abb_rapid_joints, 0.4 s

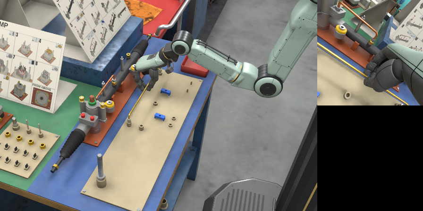R joints -3 5 108 -5 -77 7, 608 29 971, 0 0 -100, 100 -8 0, 2, tips 19 45 149, 31 67 150, 8 67 150, -14 51 67. Torso joints 786. Camera 276 1249 2034, 16 -72 -68, -96 -26 5
MoveAbsJ [-2.9,5.3,108.3,-4.7,-76.7,6.7], vmax, fine, tool0;
g_MoveTo 2.4;
Set_thumb [19.4,45.3,148.6];
Set_index [30.8,66.9,149.7];
Set_middle [8.2,66.6,150.0];
Set_ring [-13.6,51.4,67.3];
Set_torso [785.6];

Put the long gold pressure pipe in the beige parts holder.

MoveAbsJ [-2.7,4.8,107.8,-4.5,-75.2,6.7], vmax, fine, tool0;
g_MoveTo 0.0;
Set_thumb [20.4,56.0,145.2];
Set_index [29.9,62.9,148.2];
Set_middle [8.1,61.2,148.0];
Set_ring [-13.6,50.6,67.8];
